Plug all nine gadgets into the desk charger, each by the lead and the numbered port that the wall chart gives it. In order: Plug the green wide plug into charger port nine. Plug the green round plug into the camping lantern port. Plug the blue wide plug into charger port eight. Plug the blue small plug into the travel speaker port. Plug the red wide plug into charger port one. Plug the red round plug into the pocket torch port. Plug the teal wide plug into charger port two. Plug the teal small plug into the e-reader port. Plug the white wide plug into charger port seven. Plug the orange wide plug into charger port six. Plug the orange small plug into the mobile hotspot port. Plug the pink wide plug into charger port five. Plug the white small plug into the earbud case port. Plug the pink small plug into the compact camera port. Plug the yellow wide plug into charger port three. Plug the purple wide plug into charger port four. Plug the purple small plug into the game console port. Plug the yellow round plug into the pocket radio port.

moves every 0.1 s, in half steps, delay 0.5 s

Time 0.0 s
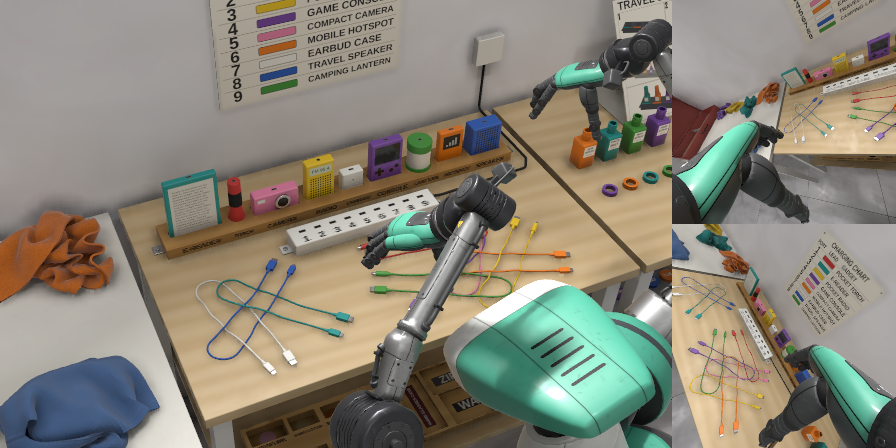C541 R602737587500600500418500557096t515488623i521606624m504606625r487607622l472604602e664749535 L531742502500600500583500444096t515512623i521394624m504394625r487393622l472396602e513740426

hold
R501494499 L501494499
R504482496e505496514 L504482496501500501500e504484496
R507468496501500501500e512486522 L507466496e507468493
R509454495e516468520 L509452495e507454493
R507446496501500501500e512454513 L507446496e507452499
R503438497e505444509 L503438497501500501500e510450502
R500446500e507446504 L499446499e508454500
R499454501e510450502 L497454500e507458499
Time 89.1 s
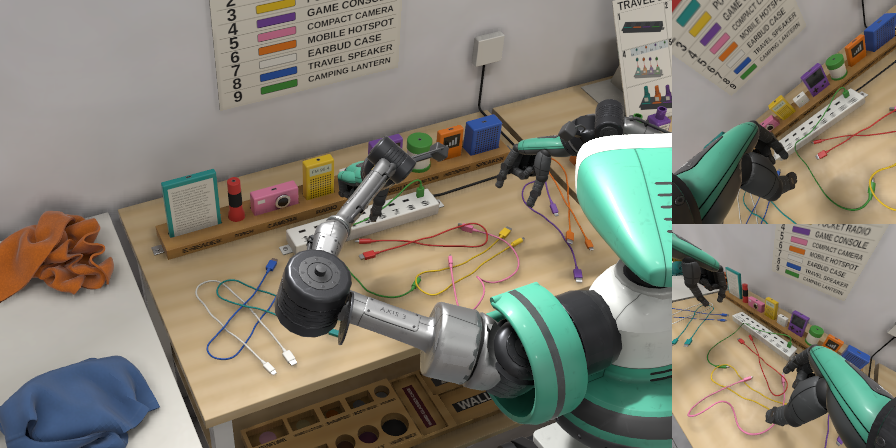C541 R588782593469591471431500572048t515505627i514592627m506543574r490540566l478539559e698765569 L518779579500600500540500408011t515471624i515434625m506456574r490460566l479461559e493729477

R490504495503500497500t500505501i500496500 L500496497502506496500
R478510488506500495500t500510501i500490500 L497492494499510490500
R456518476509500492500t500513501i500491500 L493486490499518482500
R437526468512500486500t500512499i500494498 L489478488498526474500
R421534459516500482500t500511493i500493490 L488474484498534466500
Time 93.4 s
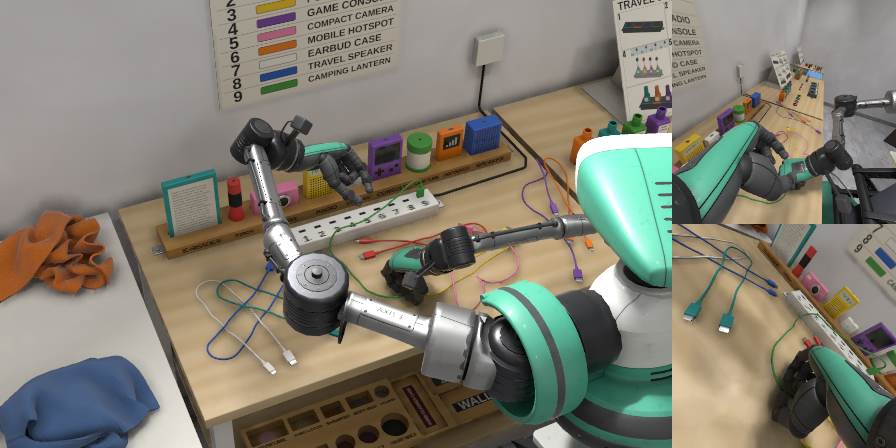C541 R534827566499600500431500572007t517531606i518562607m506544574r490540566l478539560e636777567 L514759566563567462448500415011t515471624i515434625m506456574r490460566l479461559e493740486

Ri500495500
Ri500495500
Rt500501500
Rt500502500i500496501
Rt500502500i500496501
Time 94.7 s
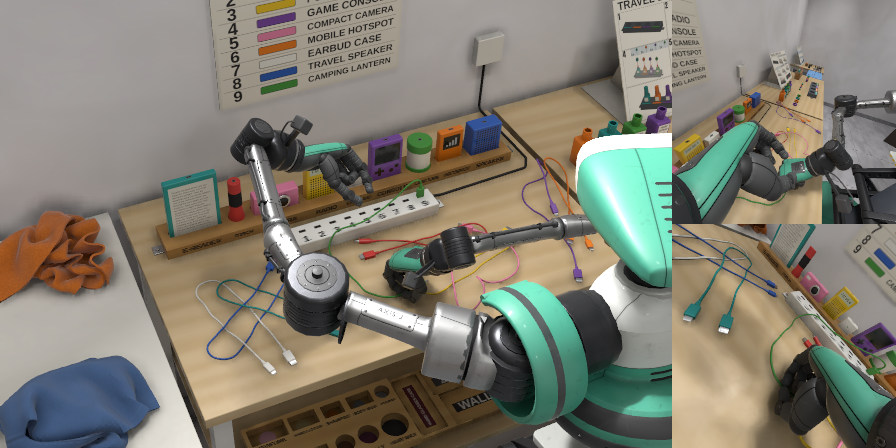C541 R534827566499600500431499572000t517539607i519553608m506544574r490540566l478539560e636777567 L514759566563567462448500415011t515471624i515434625m506456574r490460566l479461559e493740486

R493498487m500500497r500500497l501501497
R489496480m500500497r500500497
R484494474m500500497r500500497l500500498
R480494470m500500497r500500497l500500498
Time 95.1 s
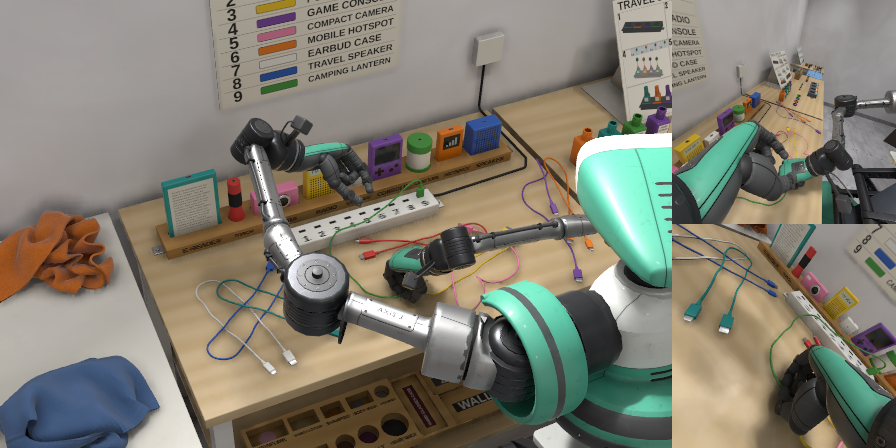C541 R534827566499600500431499572000t517539606i519552607m506544574r490540565l478539559e636777567 L514759566563567462448500415011t515471624i515434625m506456574r490460566l479461559e493740486

R479496465m500500497l500500498
R477498464m500500497r500501497l500501498
R479498468m500500497l500501498
R483500475m500500497l500501498
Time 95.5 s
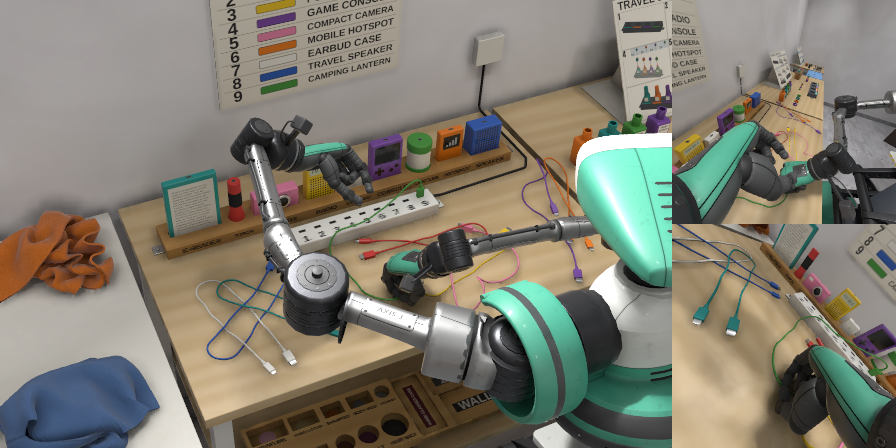C541 R533826563500600500431500572000t517539606i519552607m506544569r490540561l479540556e634777567 L514759567563567461448500415011t515471624i515434625m506456574r490460566l479461559e493740486

R488500481m500501498r499501499
R495500488
Rm500501499r500501499
Rr500501499
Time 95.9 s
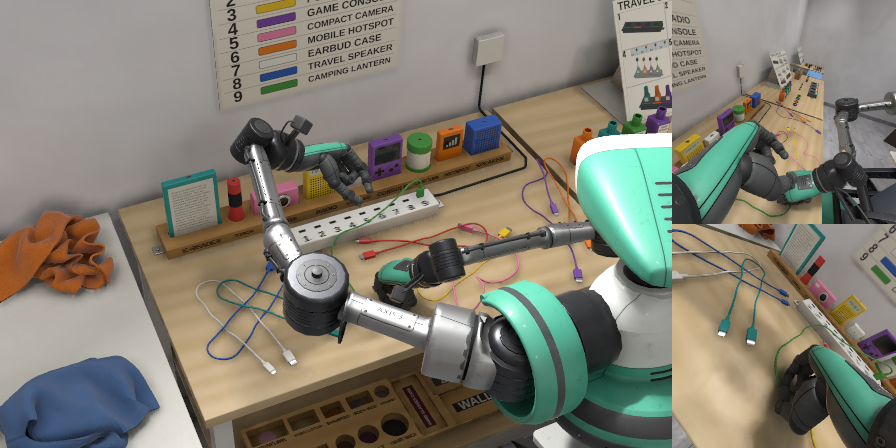C541 R528826556500600500431500572000t517539606i519552607m507544566r490541558l479541553e629778563 L514759567563567461448500415011t515471624i515434625m506456574r490460566l479461559e493740486

R500500500
Rr500501499
Rt502509495i502493496m500500501r500501500
Rt501500498i500502499m500500503r500498502l501499502
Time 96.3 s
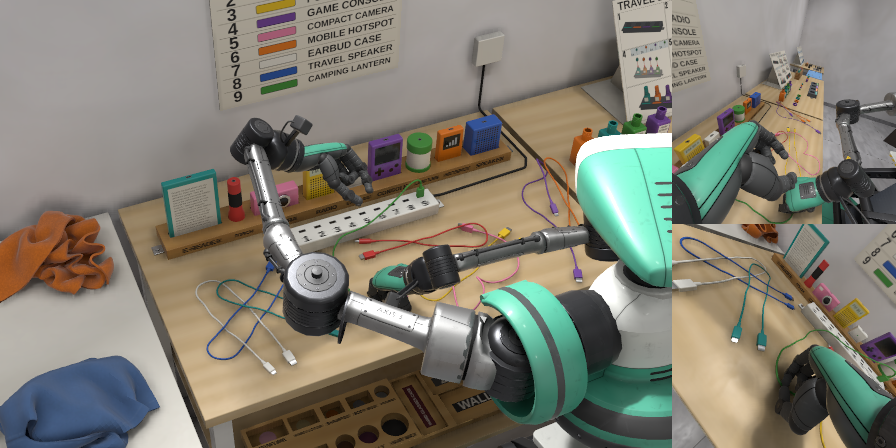C541 R526826553500600500431500572000t517539606i519552607m507545563r490542557l478541551e625778561 L514759567563567461448500415011t515471624i515434625m506456574r490460566l479461559e493740486

Rt500489500i497513500m500498508r500498507l501498506
Rt499486499i495517500m500499507r500499505l501498507
Rt499486501i497515501m500500506r500500503l500499505
Ri498507500m500500505r500500502
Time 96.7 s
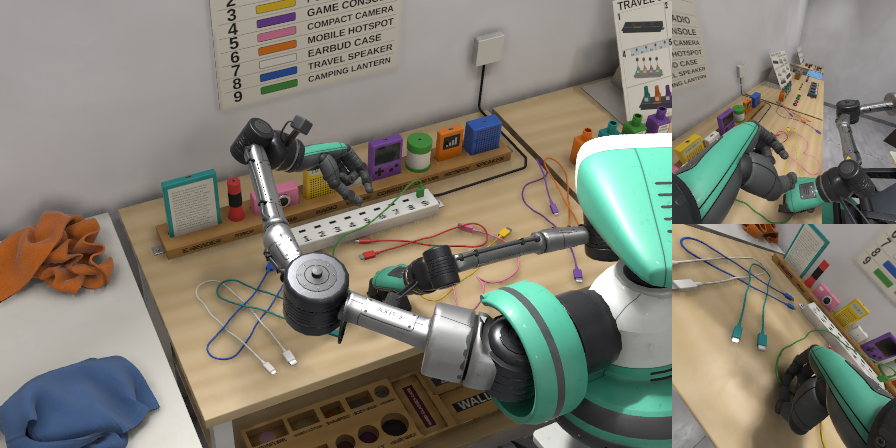C541 R526826553500600500431500572000t517539606i519552607m507545563r490543556l478541551e625778561 L514759567563567461448500415011t515471624i515434625m506456574r490460566l479461559e493740486

Rt499497501i499502500l500500502
Rr500500502
Rr500500502
Rr500500502
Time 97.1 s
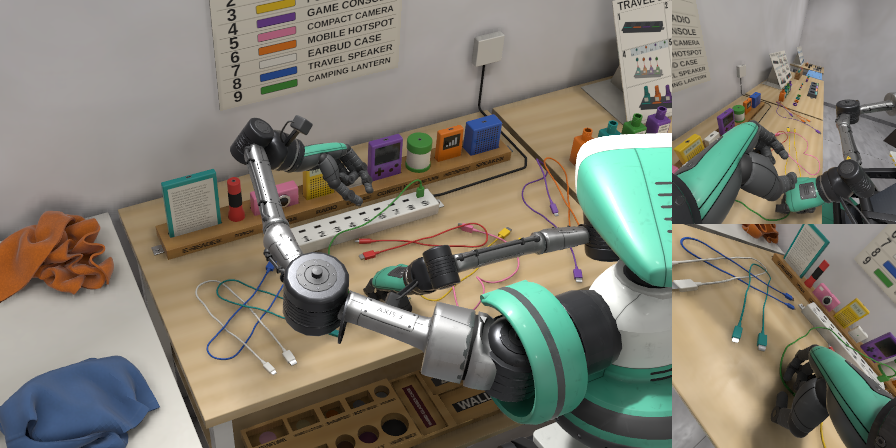C541 R526826553500600500431500572012t517528606i518566607m507544570r490541562l479539557e625778561 L514759567563567461448500415011t515471624i515434625m506456574r490460566l479461559e493740486

hold
Rt501500500
hold
hold
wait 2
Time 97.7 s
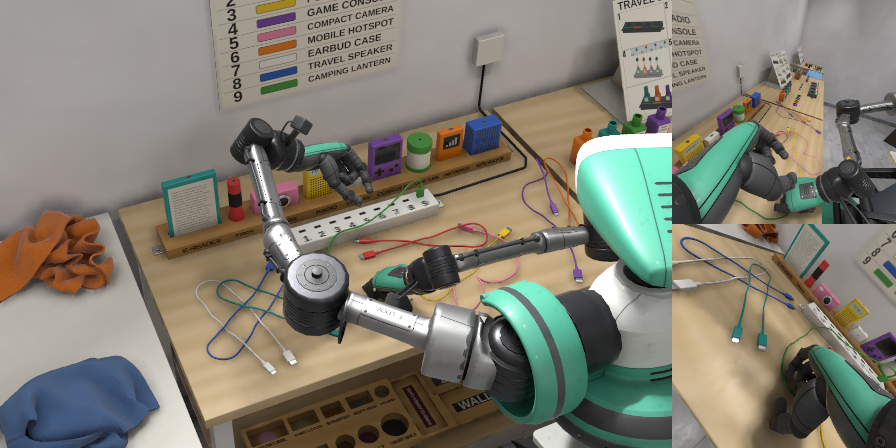C541 R526826553500600500431500572019t516523607i517570608m507544574r490541565l479539560e625778561 L514759567563567461448500415011t515471624i515434625m506456574r490460566l479461559e493740486

R500498500
R500494500
R500490500
R501484499e500488506
R503480503500498500500e502480511
R507474510500496500500e509468522
R515472519500492500500e517466528
R522468526500488500500e529472531
R527468532500486500500
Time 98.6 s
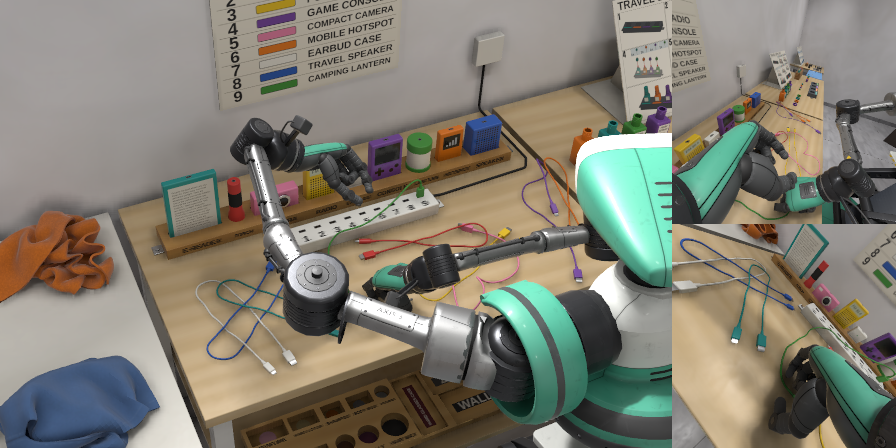C541 R526825553500600500431500572019t517523607i517570608m507544574r490541566l479539560e625778561 L514759567563567461448500415011t515471624i515434625m506456574r490460566l479461559e493740486

R527470532500486500500
R522476526500488500500
R515484519499492499500
R509490513
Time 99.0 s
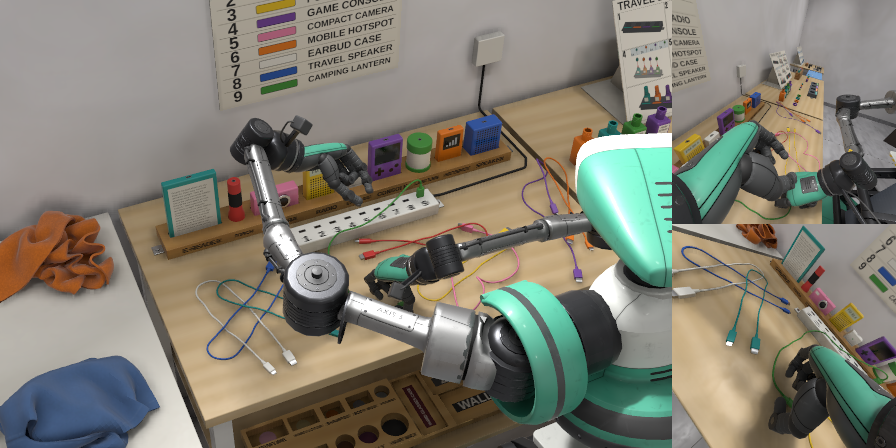C541 R527820554500600500429500570019t517523607i517570608m507544574r490541566l479539560e627772565 L514759567563567461448500415011t515471624i515434625m506456574r490460566l479461559e493740486

R504496504500498500500
R501498501
hold
hold
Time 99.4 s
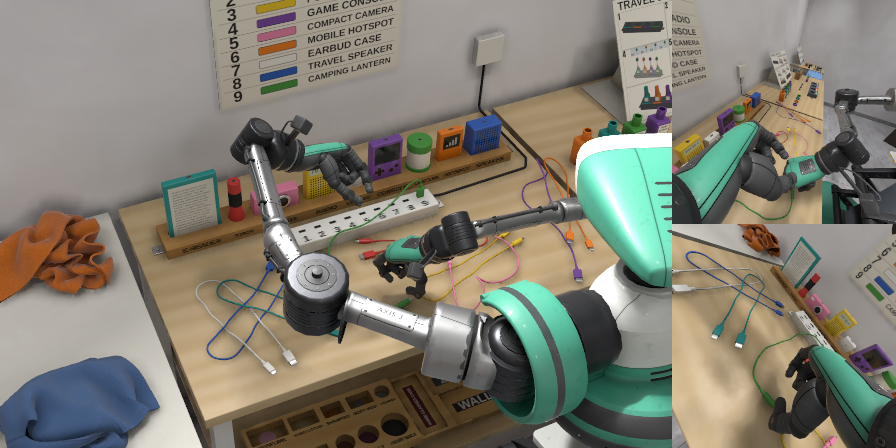C541 R533815561499600500422499563019t517523607i517570608m507544574r490541566l479539560e634769570 L514759567563567461448500415011t515471624i515434625m506456574r490460566l479461559e493740486

R501502499500504500500
R503508497500510500500
R504514496500518500500
R506520495500526500500
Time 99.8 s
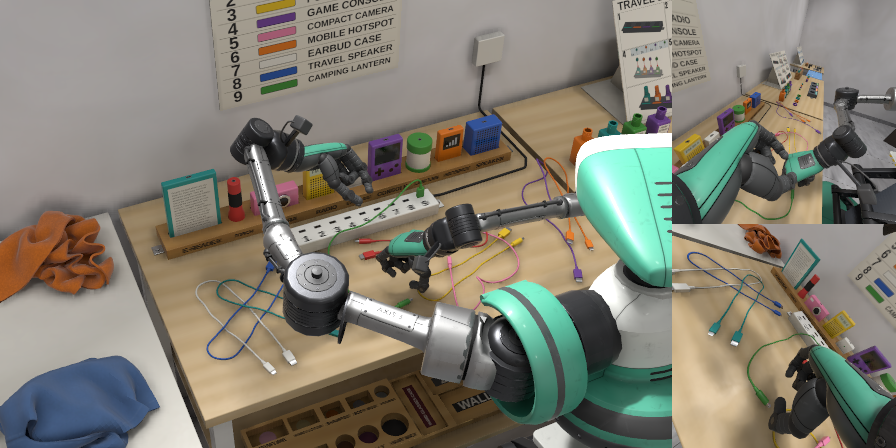C541 R534813562500600500421500561019t517523607i517570608m507544574r490541566l479539560e636769571 L514759567563567461448500415011t515471624i515434625m506456574r490460566l479461559e493740486

R509526492500530500500
R510530493500532500500
R509530495500528500500e486512488
R506532495500520500500
R503530497500512500500
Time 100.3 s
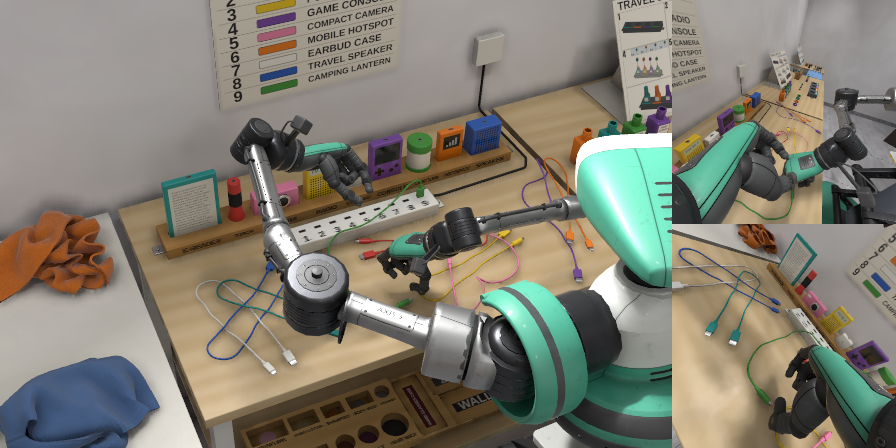C541 R534815562500600500425500566019t517523607i517570608m507544574r490541566l479539560e635770570 L514759567563567461448500415011t515471624i515434625m506456574r490460566l479461559e493740486

R501526499
R500518500
R500512500
hold
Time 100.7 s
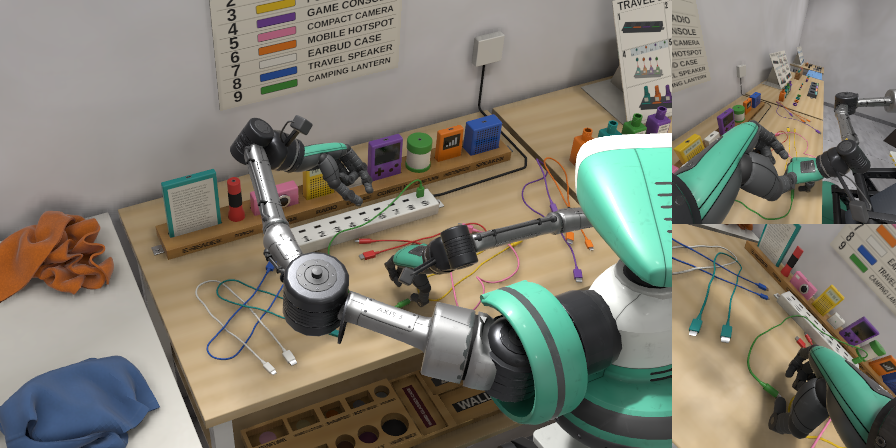C541 R536821561500600499441500581019t517523607i517570608m507544574r490541566l479539560e633773568 L514759567563567461448500415011t515471624i515434625m506456574r490460566l479461559e493740486

hold
R501502499t500503500i500498501
Rt500505500i500495501
hold
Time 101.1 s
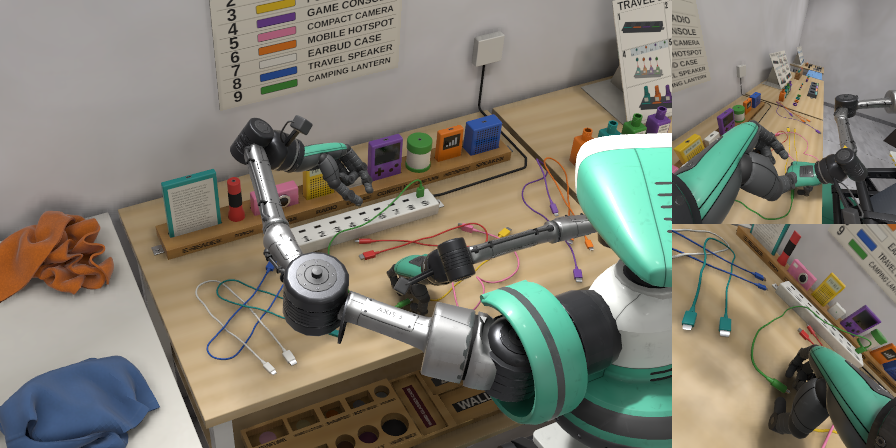C541 R536826560500600499445500584019t517523607i517570608m507544574r490541566l479539560e632775566 L514759567563567461448500415011t515471624i515434625m506456574r490460566l479461559e493740486

R500504500i500495500
Rt500502500i500495500
Ri500495500
Rt500502500i500495501
Rt500503500i500496501
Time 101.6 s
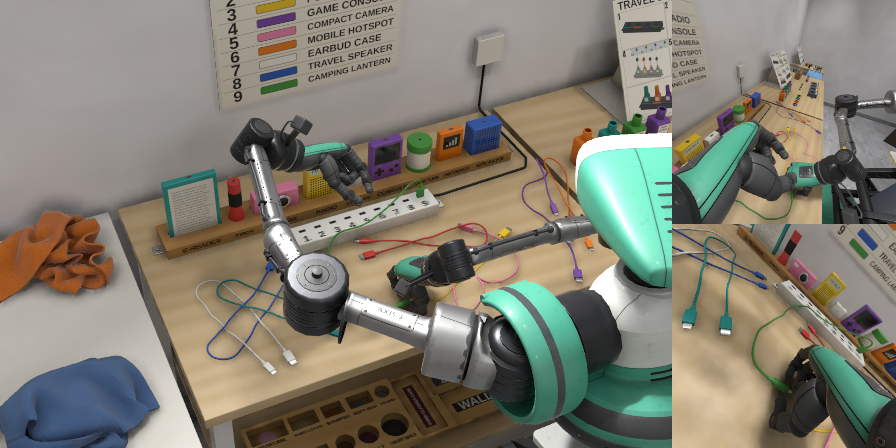C541 R536827560499600499445500584015t517526607i517568608m507544574r490541566l479539560e632776566 L514759567563567461448500415011t515471624i515434625m506456574r490460566l479461559e493740486

Rt501504500i501495501
Rt501504500i501495500
Rt500504500i500495500
R501500499t500499500i499500500
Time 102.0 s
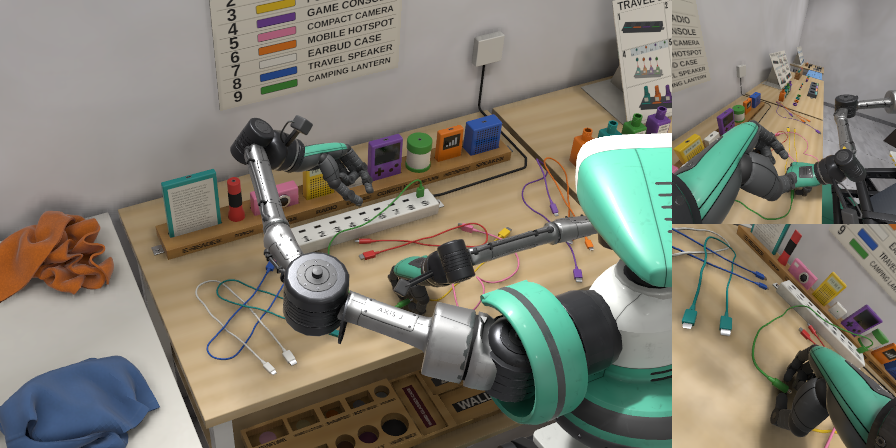C541 R536827560499600499445500584009t517529607i518562607m507544574r490541566l479539560e632776566 L514759566563567462448500415011t515471624i515434625m506456574r490460566l479461559e493740486

R501496499t500502498i500497498m500500499l500500499
R503484500t501506496i501494496m500500497r500500497l500500497
R501468501t501509495i502492495l501500497
R503446500499500501500m500500497r500500497
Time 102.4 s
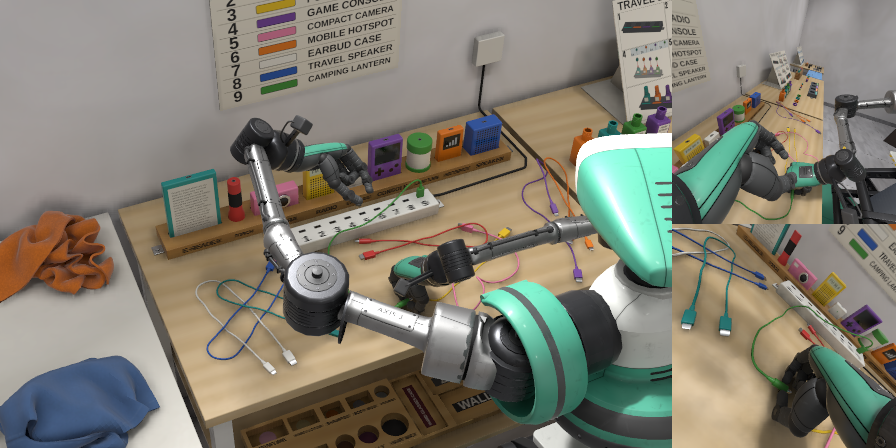C541 R536827561499600499445500584003t518533607i519557608m507544574r490541566l479539560e632776566 L514759567563567461448500415011t515471624i515434625m506456574r490460566l479461559e493740486

R506430500496502501500t501508497i502491496m500500497r500500497l501501497e502472514
R513412502489504502500i501491496m500500497e512466519
R523398504481504506500m500500497r500500497l500500498e522468521
R532388505474506510500m500500497r500500497l500500498e535474522
